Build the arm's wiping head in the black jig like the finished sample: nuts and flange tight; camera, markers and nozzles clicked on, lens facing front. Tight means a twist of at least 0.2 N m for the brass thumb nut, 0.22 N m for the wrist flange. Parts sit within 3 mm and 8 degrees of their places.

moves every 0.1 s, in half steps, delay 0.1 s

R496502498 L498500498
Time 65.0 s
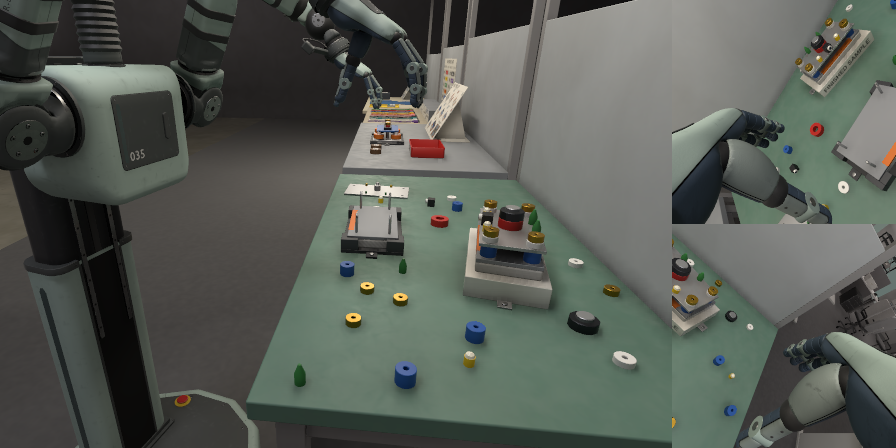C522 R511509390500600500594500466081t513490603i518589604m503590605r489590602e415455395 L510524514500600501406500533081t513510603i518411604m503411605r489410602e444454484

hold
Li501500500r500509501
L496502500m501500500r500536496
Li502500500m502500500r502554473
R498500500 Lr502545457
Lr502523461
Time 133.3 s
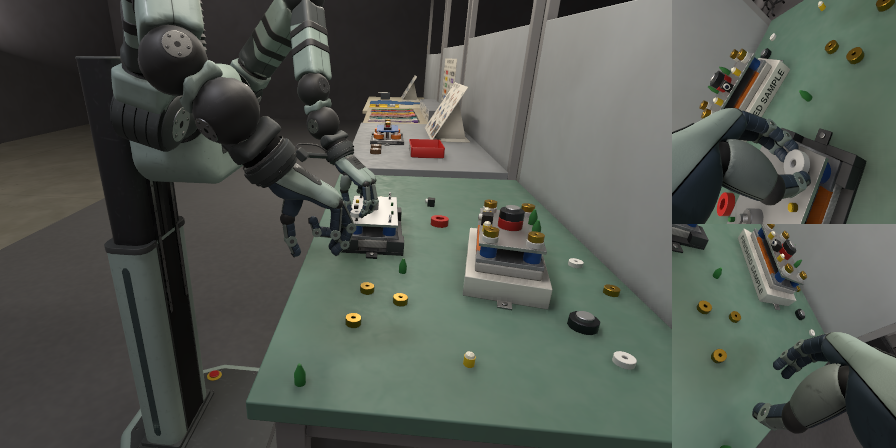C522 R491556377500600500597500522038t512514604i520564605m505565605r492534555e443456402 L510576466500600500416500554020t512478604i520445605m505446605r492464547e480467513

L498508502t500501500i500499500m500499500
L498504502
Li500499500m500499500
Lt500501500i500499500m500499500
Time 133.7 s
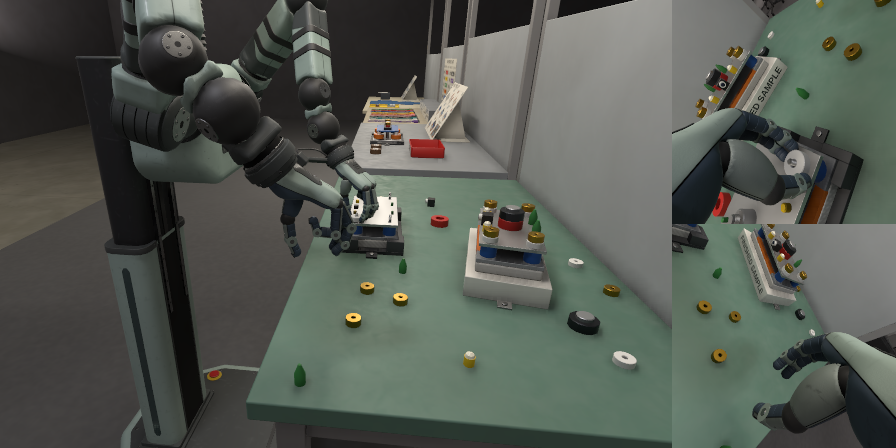C522 R492556377500600500597500522038t512514604i520564605m505565605r492534555e443456402 L510578466500600500416500554023t512480604i520444605m505444605r492464547e481469512

Lt500503500i500497500m500497500
Lt500507500i500493500m500492500r500501502
Lt500505500r500502505
Lt500503500i500495500r500502505
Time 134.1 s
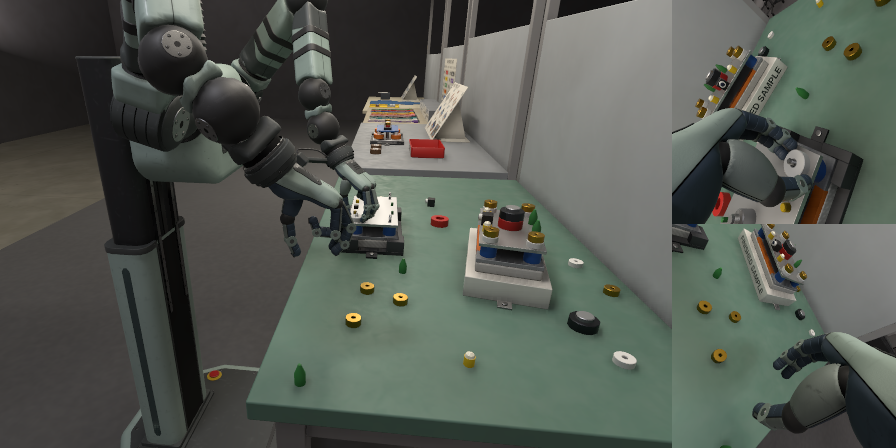C522 R491556377500600500597500522038t512514604i520564605m505565605r492534555e443456402 L510578466500600500416500554029t512483604i520441605m505441605r492464547e481469512

Lr500501505
L498492504t500501500i500498500m500499500r500500504
L501462508500502500500m500499500r500500503
L506438522r500500502
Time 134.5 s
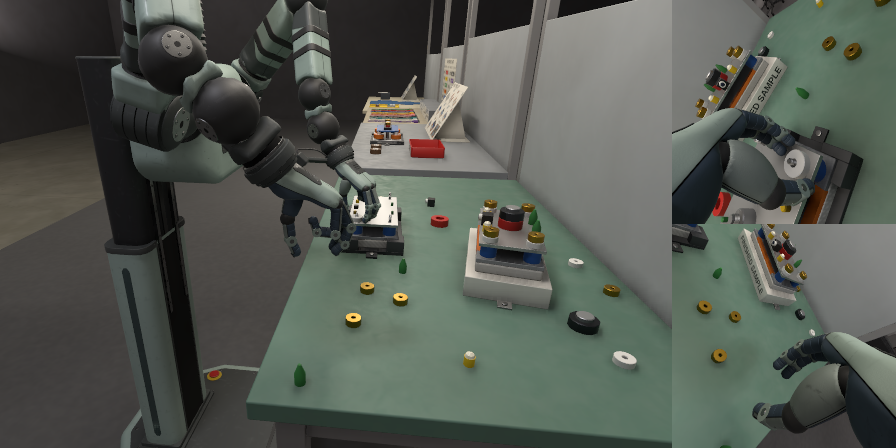C522 R491556377500600500597500522038t512514604i520564605m505565605r492534555e443456402 L510577466500600500416500554037t512486604i520436605m505436605r492466553e481468512

L514440555500504500500
L520458589500506500500r500500501
L528480606500506500500
L530498608500506500500
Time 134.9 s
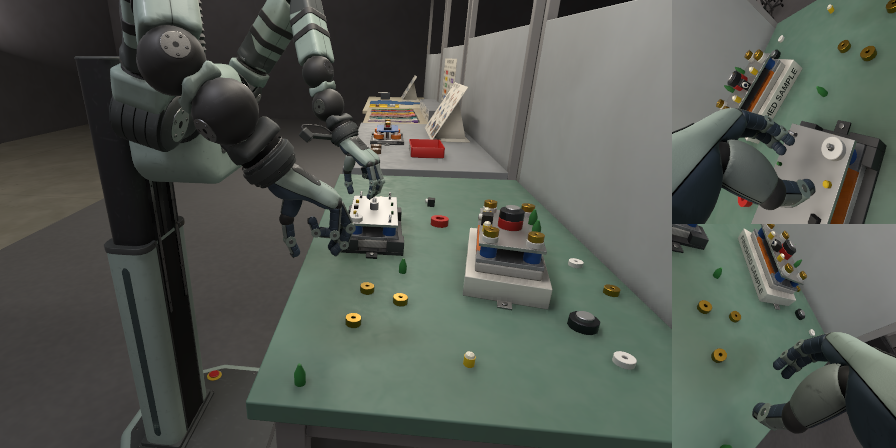C522 R491556377501600500597499522038t512514604i520564605m505565605r492534555e443456402 L513566476500600500418500557039t512486604i520435605m505435605r492466555e477461528

L530508608500506500500
L528514606500506500500
L528520606500506500500
L528530606
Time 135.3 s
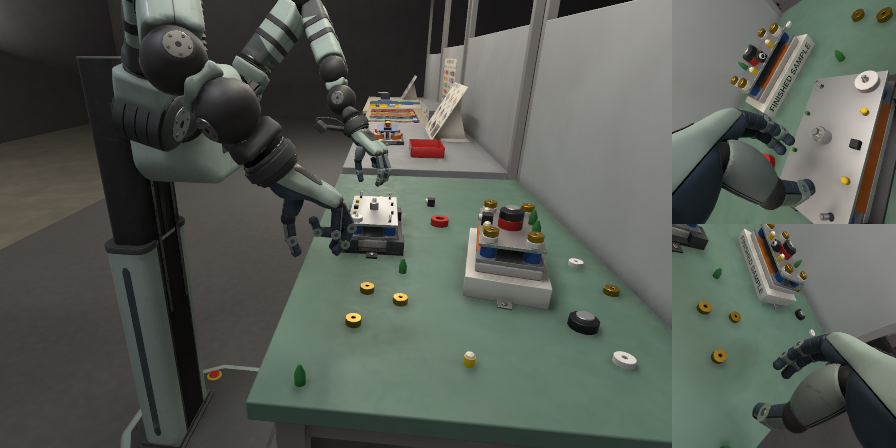C522 R492556377500600500597500522038t512514604i520564605m505565605r492534555e443456402 L520566498500600499420500560039t512486604i520435605m505435605r492466555e478464553

L525542600500504500500e497552594
L522556591502506498500
L519570573502506498500
L514576551502506500500
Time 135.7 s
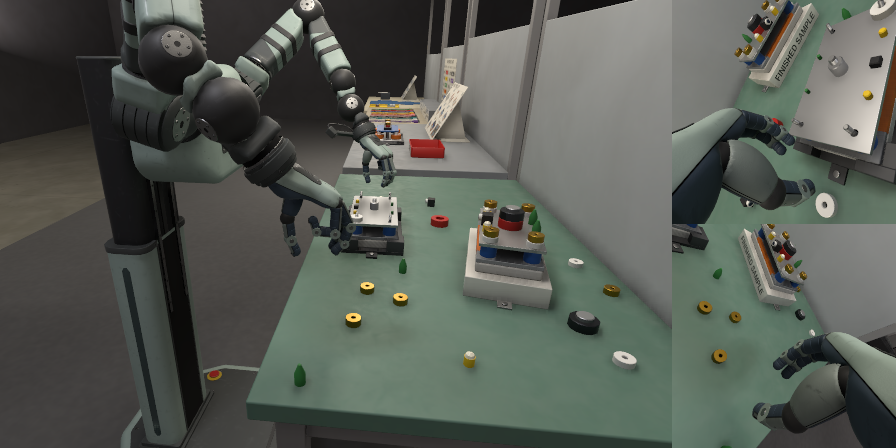C522 R491556377500600500597500522038t512514604i520564605m505565605r492534555e443456402 L525574519500600499423500563039t512486604i520435605m505435605r492466555e478474573

L506568528500506500500
L501548510500506500500
L498524502
hold
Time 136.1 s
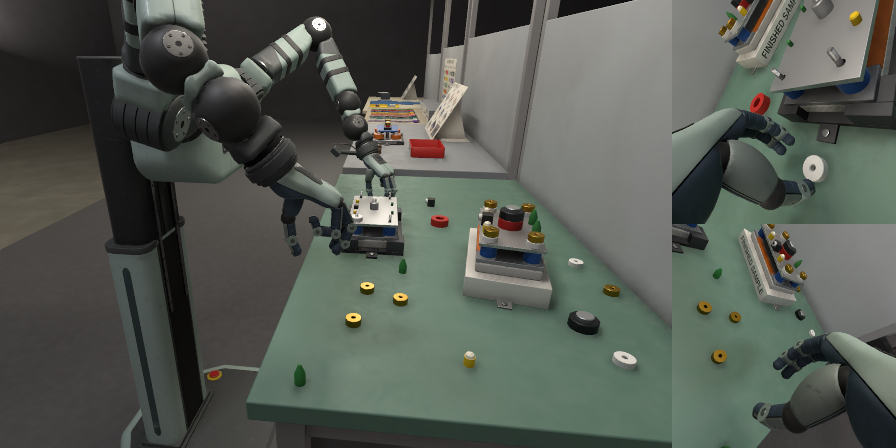C522 R492556377500600500597500522038t512514604i520564605m505565605r492534555e443456402 L527588526499600499426500567039t512486604i520435605m505435605r492466555e483485578

hold
hold
hold
hold
L500502498
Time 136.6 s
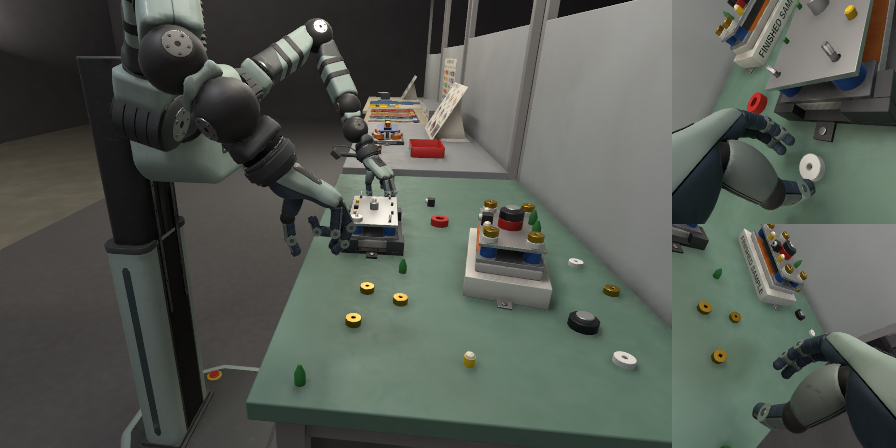C522 R491556377500600500597500522038t512514604i520564605m505565605r492534555e443456402 L527589526500600500426500567039t512486604i520435605m505435605r492466555e484485578

hold
hold
hold
L494508500
L492516503
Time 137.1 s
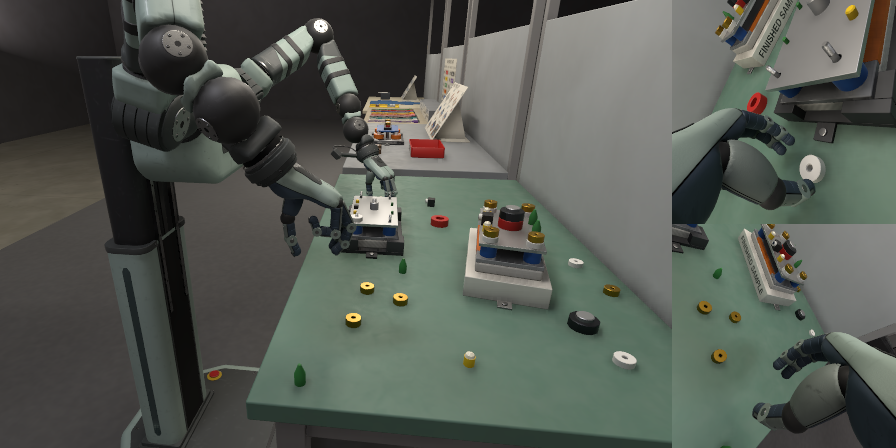C522 R491556377500600500597500522038t512514604i520564605m505565605r492534555e443456402 L528589526500600500426500567039t512486604i520435605m505435605r492466555e484485577

L492522503
L494522500t501498500i500502500m500502500
L496518500t501495500i500506500m500505500
L498512500t500492500i500509500m500508500
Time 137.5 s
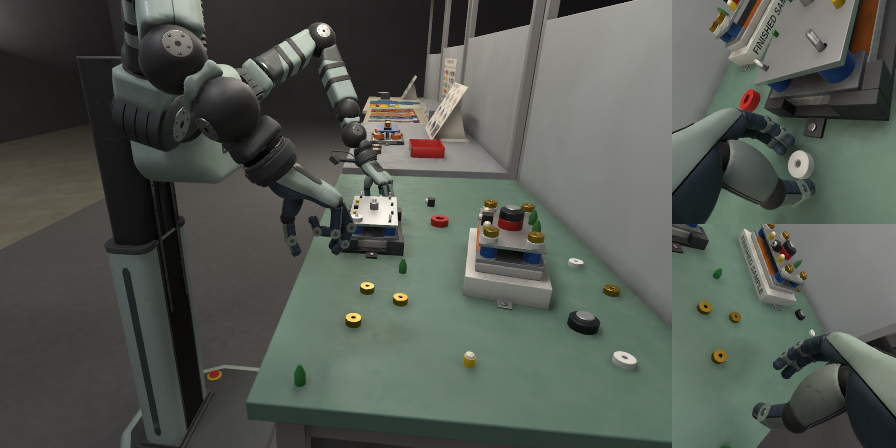C522 R492556377500600500597500522038t512514604i520564605m505565605r492534555e443456402 L526593526500600500426500567037t512486604i520436605m505436605r492466555e486488578

Lt500496500i500505500m500505500
L498504500t500496500i500506500m500505500
L498502500t500497500i500503500m500504500
hold
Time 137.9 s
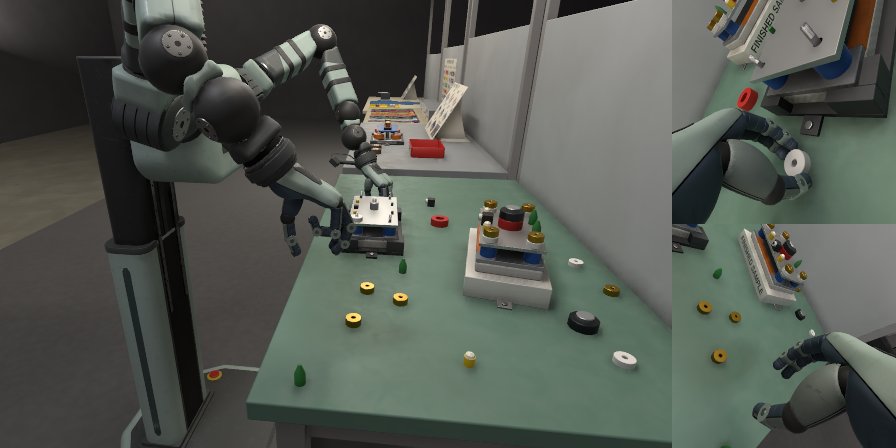C522 R491556377500600500597500522038t512514604i520564605m505565605r492534555e443456402 L526594526500600500426500567024t513480604i520444606m505443605r492466555e486489578

Lt500499500m501500500
Lt500495499i499504499m500501499r500500499
L498496500t501491498i499506498m500503498r500500497
L498472500500504500500t501489497i499506498m500505498
L496444498500508500500
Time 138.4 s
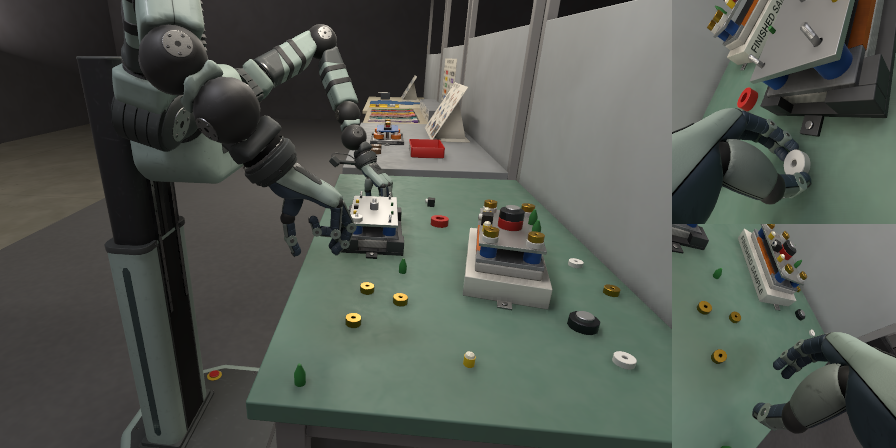C522 R492556377500600500597500522038t512514604i520564605m505565605r492534555e443456402 L526593526500600500426500567021t512479604i520445605m505445605r492466555e486489578

L491420491500512498500t501489498i499506499m500505499r500500498
L486408479500516498500r500500498
L477414462500518500500r500500498e455444487
L468430444500518502500
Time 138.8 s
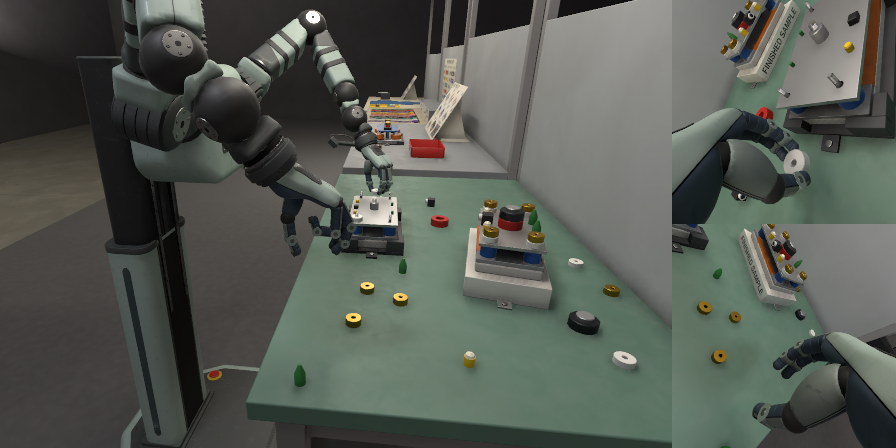C522 R491556377500600500597500522038t512514604i520564605m505565605r492534555e443456402 L525578524500600499432501573020t513478604i520445606m505445605r492466552e478478578

L459456431500518502500t501490497r500500498
L457480427500518500500t501492498m500504499
L466502442500518500500i499505499m500503499r500499498
L477516463500518500500
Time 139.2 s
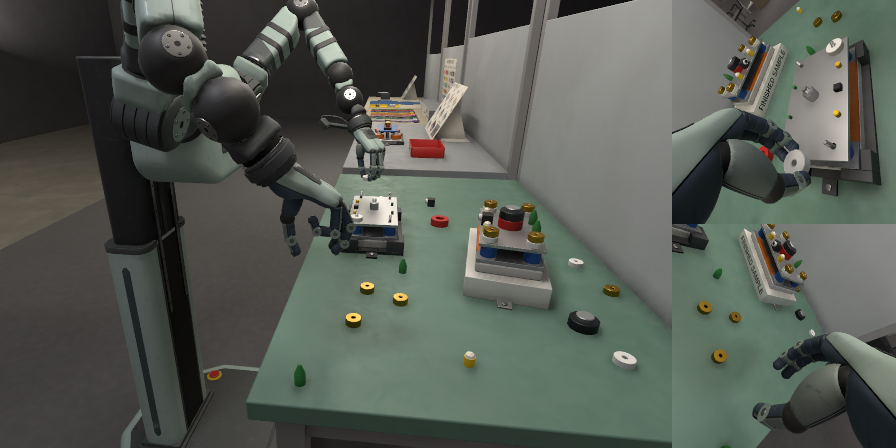C522 R491556377500600500597500522038t512514604i520564605m505565605r492534555e443456402 L518568511500600500441500581020t513478604i520446606m505445605r492466549e475470571

L489514485r500499499
L496506496t501493498r500499499
L498502500498502500500
Lr500499499
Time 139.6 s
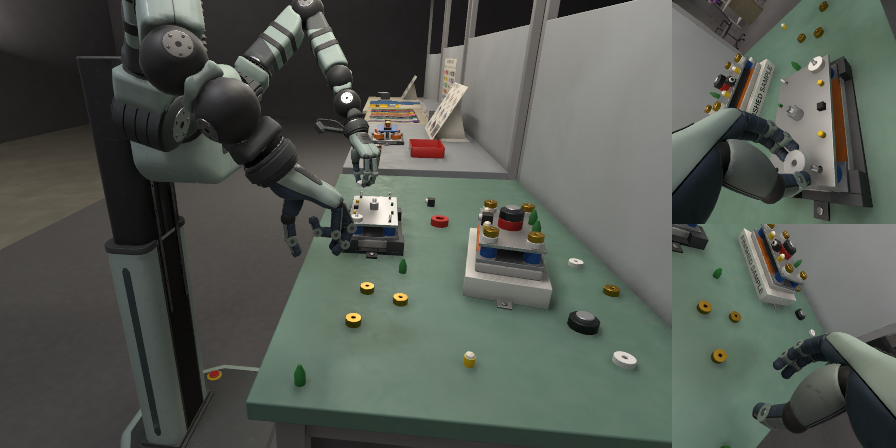C522 R492556377500600500597500522038t512514604i520564605m505565605r492534555e443456402 L515570506500600500448500585021t513478604i520445606m505445605r492465548e478470568

Lt501491498
Lt501489498i499506498m500505499
L496508500
L492514501t501488497i499507498m500506498
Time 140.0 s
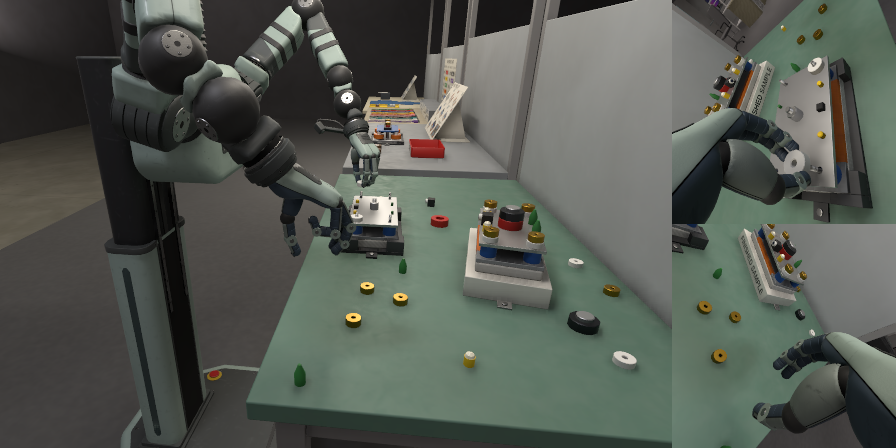C522 R491556377500600500597500522038t512514604i520564605m505565605r492534555e443456402 L515570506499600499449500586020t513478604i520446606m505445605r492464547e478471569

L492516503t501489497m500505498
L496516502t501490498i500506498
L498518502t501491498m500504498
L498518500i499505499
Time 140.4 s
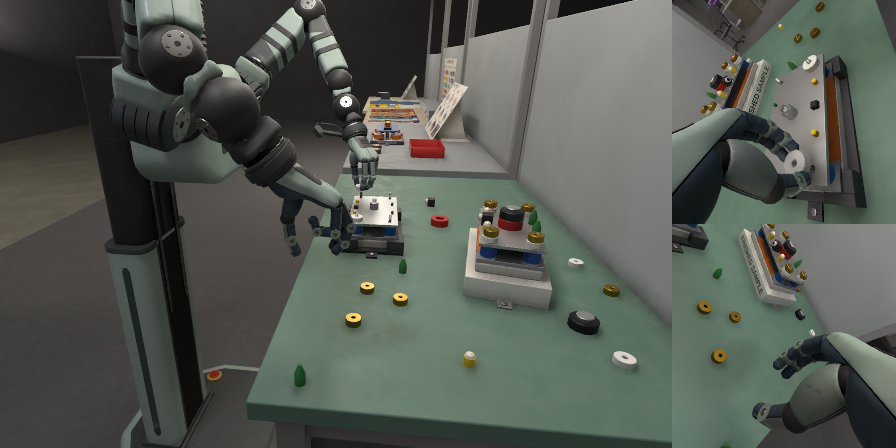C522 R491556377500600500597500522038t512514604i520564605m505565605r492534555e443456402 L514573506499600499449500586020t513478604i520446606m505446605r492464547e479472569

L498514500t501492498i499504499m499503499
Lt501491498
Li499505499
Lm500504499
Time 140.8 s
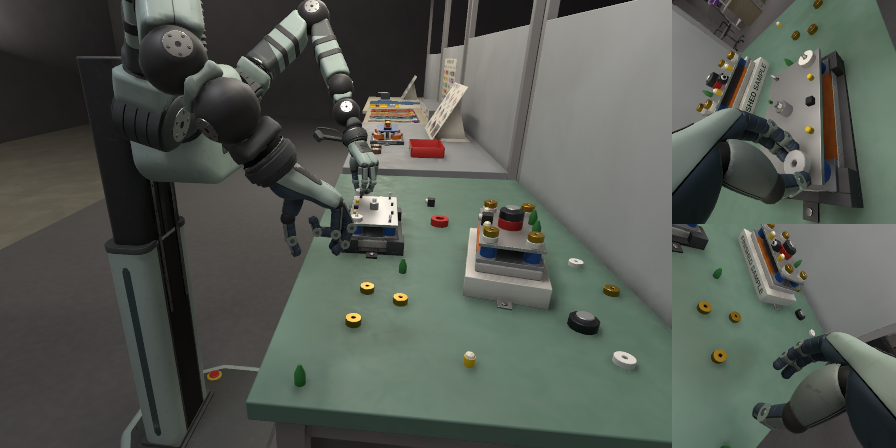C522 R492556377500600500597500522038t512514604i520564605m505565605r492534555e443456402 L514575506499600499449500586020t513479604i520446606m505445605r492464547e481474568

Lt501491498
hold
L498506500t501492499
L498514502t501493499m500503499
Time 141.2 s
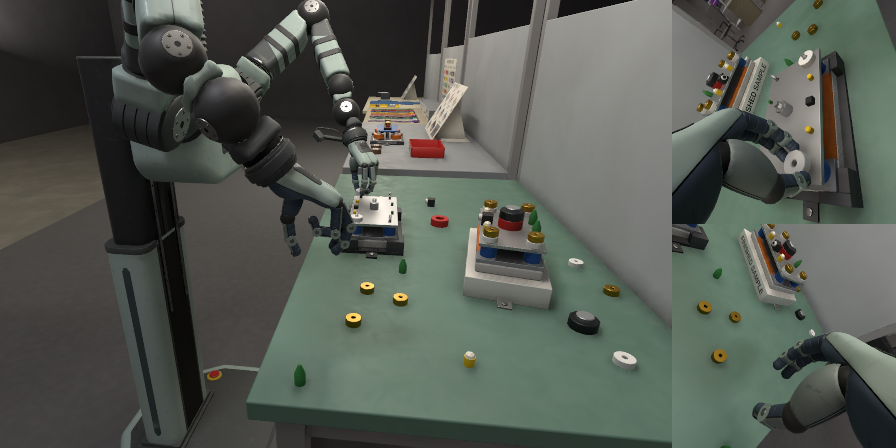C522 R492556377500600500597500522038t512514604i520564605m505565605r492534555e443456402 L514575506499600499449500586020t513478604i520446606m505445605r492464547e481474568

L498516502t500496499i500502499m500502499
L498512502t500500499i500499500m500500501
Lm500499500
L498504500t500501500i500499500m500499500
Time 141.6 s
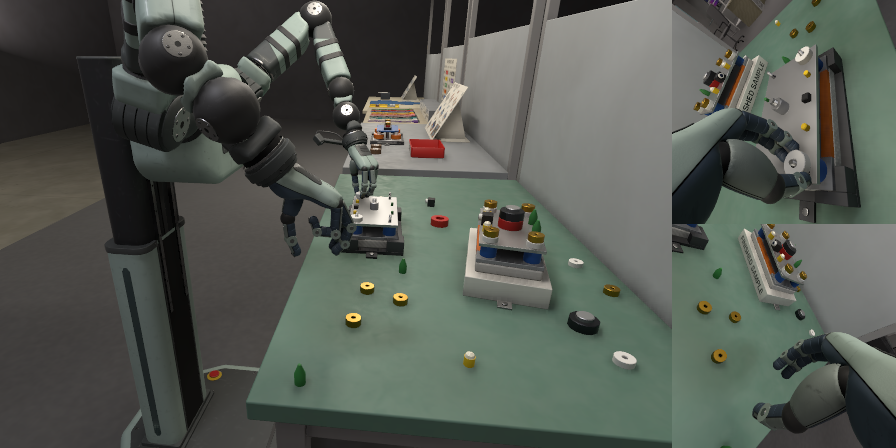C522 R492556377500600500597500522038t512514604i520564605m505565605r492534555e443456402 L514577506499600499449500586022t512479604i520445606m505445606r492464547e483475568

Li500499500m500499499
Lt500501501i500499500m500499500
Lt500504500i500495500m500495500
Lt500507500i500491500m500492500r500501504
